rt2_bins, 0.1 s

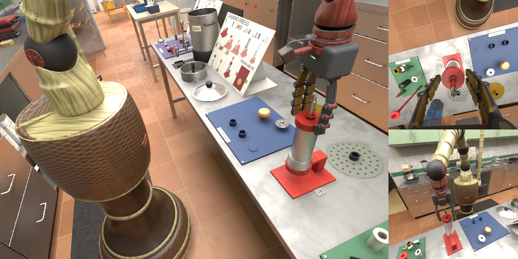R 717 -172 232, 0 0 -100, -22 98 1, 69. Base. Camera 518 -597 584, -14 75 -65, 99 6 -14

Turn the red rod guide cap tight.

0 128 128 129 128 127 170 122 128 128 128
